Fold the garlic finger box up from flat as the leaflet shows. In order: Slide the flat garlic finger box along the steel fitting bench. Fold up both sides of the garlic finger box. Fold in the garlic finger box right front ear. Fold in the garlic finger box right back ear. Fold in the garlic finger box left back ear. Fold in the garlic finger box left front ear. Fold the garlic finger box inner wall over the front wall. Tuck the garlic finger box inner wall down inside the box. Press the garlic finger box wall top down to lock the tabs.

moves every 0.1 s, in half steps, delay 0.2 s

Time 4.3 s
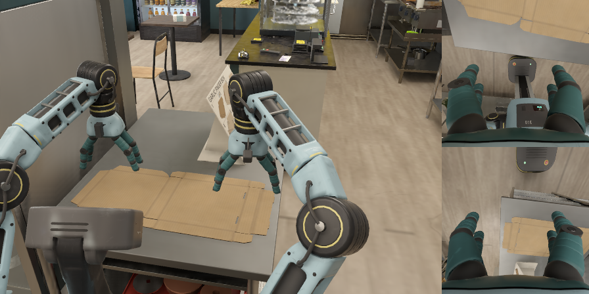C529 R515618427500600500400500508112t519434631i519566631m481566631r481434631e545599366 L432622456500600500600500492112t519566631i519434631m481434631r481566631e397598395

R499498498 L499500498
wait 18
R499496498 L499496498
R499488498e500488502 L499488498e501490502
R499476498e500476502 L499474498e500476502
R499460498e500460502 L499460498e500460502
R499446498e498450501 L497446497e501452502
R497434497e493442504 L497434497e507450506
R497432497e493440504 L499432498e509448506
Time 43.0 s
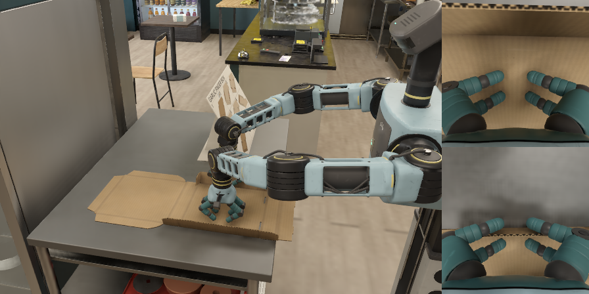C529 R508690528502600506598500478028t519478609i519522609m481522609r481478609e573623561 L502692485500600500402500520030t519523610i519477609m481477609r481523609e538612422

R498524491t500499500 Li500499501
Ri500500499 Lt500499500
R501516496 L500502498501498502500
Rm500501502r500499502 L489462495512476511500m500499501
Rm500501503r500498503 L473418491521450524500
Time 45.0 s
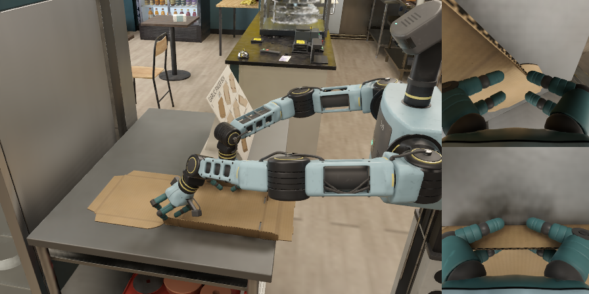C529 R507692526501600505598500478028t519478609i519522609m481522608r481479609e572624559 L460685483448585511430466437029t519523610i519477609m481478609r481523609e538613425

Rm500504505 L569516536469552461500
Ri500501500m500504506r500494506 L578516516472552458500
L581518498475552454500
Rm500505506r500493506 L576516478479550453500t500499500
L569514464482550456500
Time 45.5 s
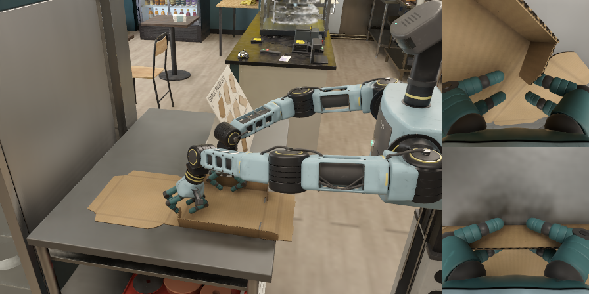C529 R507692526501600504598500478029t519477609i519522609m481522609r481479609e572624559 L474688490474596506407476473030t519523609i519477609m481478609r481523609e540616434

L556510452486548465500
L542508449491546477500
Rm500506505 L526504455495536486500
Rr500492505 L515502465498524493500
L508500477499514498500
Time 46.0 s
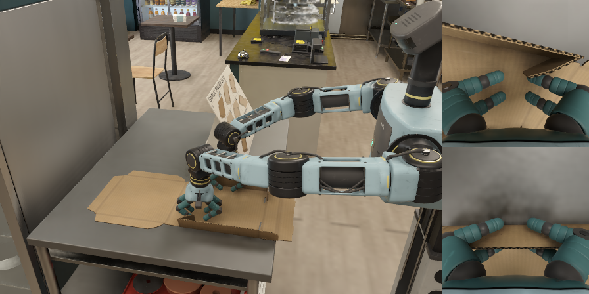C529 R507692526501600504598500478030t519477609i519523609m481522609r481479609e572624559 L485690482495600501400495506029t519523609i519477609m481478609r481523609e539616429

hold
Ri500500501
Rm500507505r500491505
L499502498
hold
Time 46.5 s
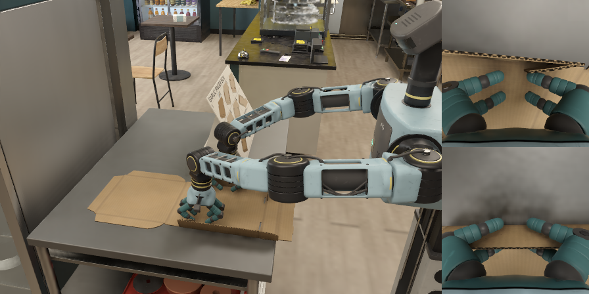C529 R507692526501600504598500478030t519477609i519523609m481522609r481479609e572624559 L486690480496600501401496512029t519522609i519477609m481478609r481523609e539615425

hold
Rr500490505 L492482515500496500500
Rm500508505 L486462531500490500500
Rt500501500i500500499 L480436538502484507500
L485424533503486511500
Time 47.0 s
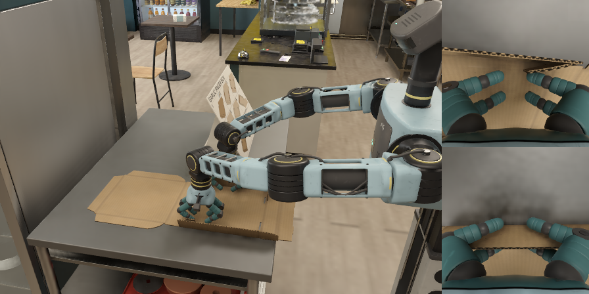C529 R507692526501600505598500478030t519477609i519523610m481522609r481478609e572624559 L485688482496600501401496510029t519522609i519477609m481478609r481523609e539615428

Ri500499499 L521428505504512509500
Rm500508505 L565442473501544504500e491442407
Rm500509505r500489505 L598462449498568500500
L618478435495580495500
L627490431494586492500
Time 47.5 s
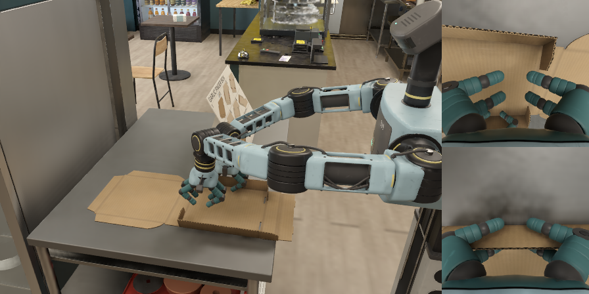C529 R507692526501600505598500478029t519478609i519523609m481522609r481478609e572624559 L491675482491600503403491523029t519522609i519477609m481478609r481523609e538605419

Rm500509506r500489506 L631496430494588490500
L631502432494588490500
L631506432492588490500
Rr500489506 L628510434492588492500
Rt500499500m500510506 L624516435494584492500
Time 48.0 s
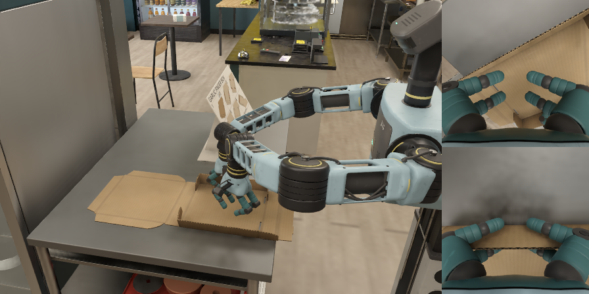C529 R507692526501600505598500478029t519478609i519522609m481522609r481478608e572624559 L516674469496600502432495573029t519522609i519477609m481478609r481523609e541601397

L610526441496562493500
Ri500500501 L591540451e521510458
L561566470
Rr500489507 L537586493499504496500
R500516498 L521574530499486498500
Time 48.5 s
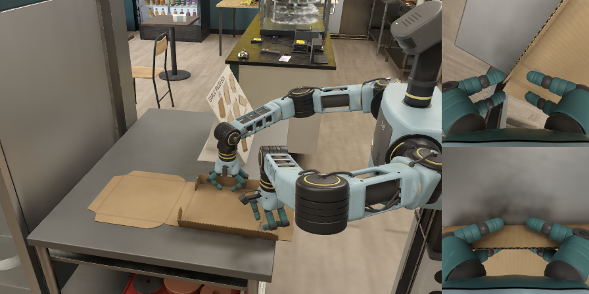C529 R507692526501600505598500478030t519477609i519523609m481522609r481478609e572624559 L536680459499600501464499593029t519522609i519477609m481478609r481523609e546603386

Rm500511507 L515548564499470498500
Rt500501500r500488507 L504518580500456500500
L492502580500450500500
L473496572502446500500
Ri500499499 L455496561502444500500
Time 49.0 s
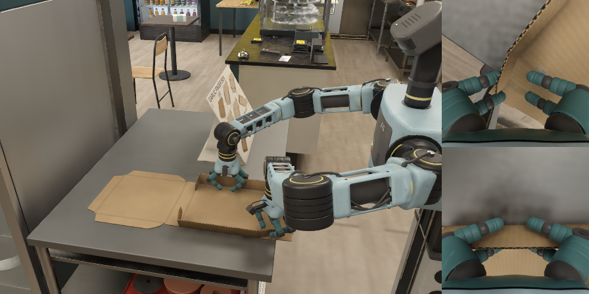C529 R507692526501600505598500478029t519478609i519523610m481522609r481478609e572624559 L539689469500600499447501585029t519522609i519477609m481478609r481523609e541608397

L441498545502446500500
L430502530502448500500
L427506510500448500500
L425510495500450502500i500501499
L433510481501452502500
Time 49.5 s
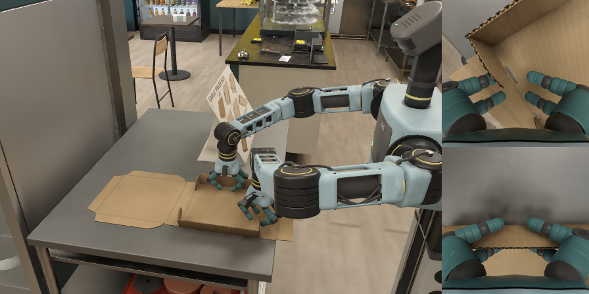C529 R507692526501600505598500478028t519478609i519522609m481522609r481478609e572624559 L528689478501600500420501559029t519522609i519477609m481478609r481523609e539610406

Rt500499500m500511506 L443510471501456502500e501498490
L460508471502464500500e503496486
L474502479500476500500e503498488
L495484497500490500500i500501500e499490498
L515464514500502500500e499484506
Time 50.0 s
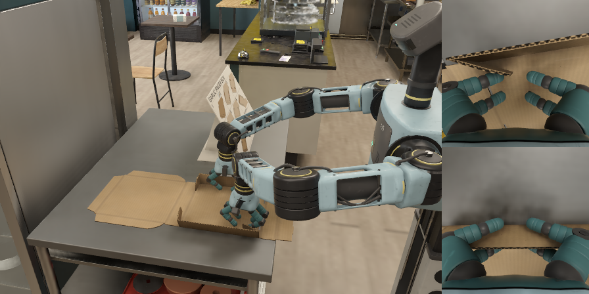C529 R507692526501600505598500478029t519477609i519522609m481522609r481478609e572624559 L517690474500600500406500535029t519522609i519477609m481478609r481523609e539610405

L527440523500512500500
Rr500488506 L536424522500516502500
L554426514503510513500
Rt500501500 L575438505508498527500
L595460500511490538500i500499500
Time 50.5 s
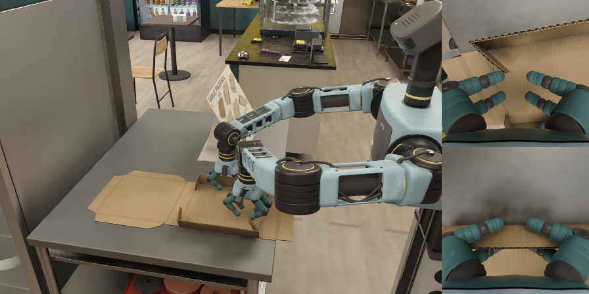C529 R507692526501600504598500478029t519477609i519522609m481522609r481478609e572624559 L523679477498600500408498539028t519522609i519478609m481478609r481523609e539605404

L608482497514484541500
Rr500487506 L615504496516482543500
L613524496516482543500
L600544497516482543500
Ri500500501m500512506 L583558497517484539500e485542581
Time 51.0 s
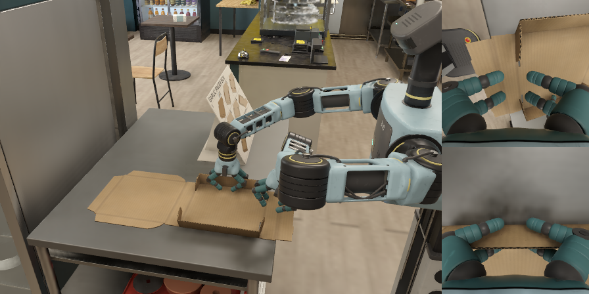C529 R507692526501600505598500478028t519478609i519522609m481522609r481477609e572624559 L542676477469595507410468529029t519522609i519477609m481478609r481523609e540601403

L558560498513488528500e489544574
L537556499
Rt500499500 L519540499
Rr500488507
Rm500511507
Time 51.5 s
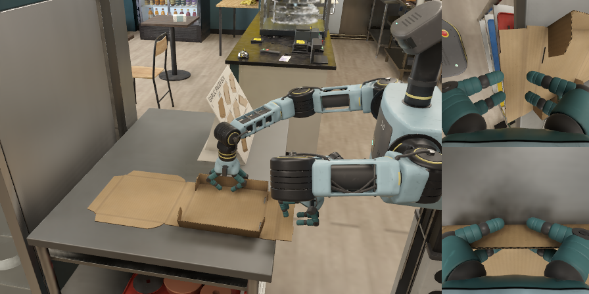C529 R507692525501600504598500478029t519478609i519523610m481523609r481477609e572624559 L554686476451587511415450519029t519522609i519477609m481478609r481523609e538608415

Ri500500499r500489506
hold
Rr500489506
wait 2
Rt500501500 L496502499
Rr500490506
L496502499
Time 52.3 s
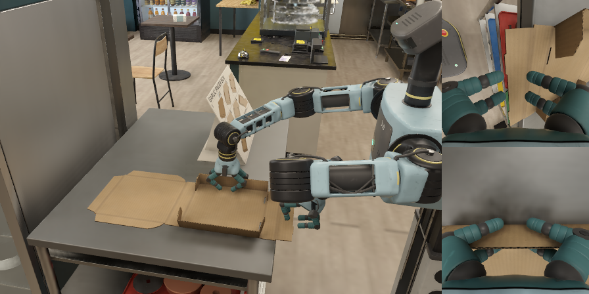C529 R507692525501600504598500478029t519477609i519523609m481523609r481477609e572624559 L554687476451587511415450519029t519522609i519477609m481478609r481523609e538609415

Rm500511506
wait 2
L499524498
L497544497
Rr500491506 L492546500
Rt500499500 L483532502
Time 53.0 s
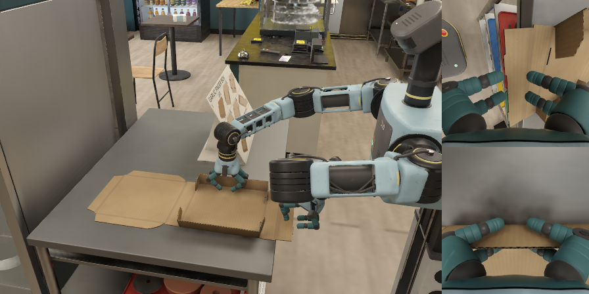C529 R507692525501600504598500478029t519478609i519523609m481523609r481477609e572624559 L554689476451587511415450519029t519522609i519477609m481478609r481523609e538611415

L467514506
Rm500510506 L454500509e499482487
L455476507500500498500
Ri500499500 L464454505499500496500
L466434506498500485500
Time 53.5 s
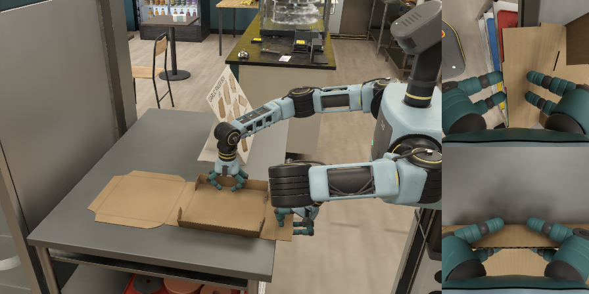C529 R507692525501600504598500478030t519477609i519523609m481523609r481477609e572624559 L548694477451587511415450519029t519522609i519477609m481477609r481523609e538611414

L463422507494500476500i500501500
Ri500499501 L450418510494500467500
L439420513492500465500
Rt500501500 L431432518496500468500i500503499m500502499
L430446517496500474500m500503499
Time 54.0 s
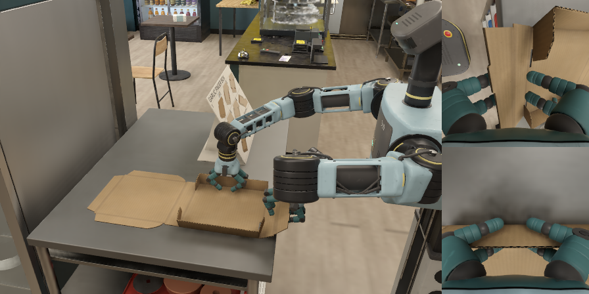C529 R507692525501600504598500478029t519477609i519522609m481523609r481477609e572624559 L541681479463593508410462520031t519522609i519476610m481476610r481523609e539601406

Rr500492506 L434464516497500479500i500503499m500503498
L441484512497500481500i500503499m500503498
Ri500500499m500509506 L450502510497500479500i500503498m500503498
L459518508496500476500i500503498
L465528508496500476500
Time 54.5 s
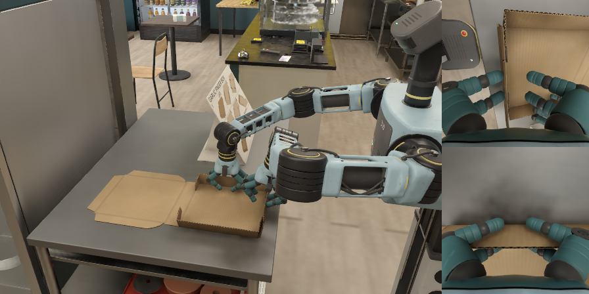C529 R507692525501600504597500478028t519478609i519522610m481523609r481477609e572624559 L529673482480598504405479521029t519522609i519477610m481477609r481523609e539600406

L470534505496500476500
L474536504495500478500
Ri500501500r500492505 L479540503497500481500m500501501
L483536502496500484500i500501502
L489532501497500487500m500500502
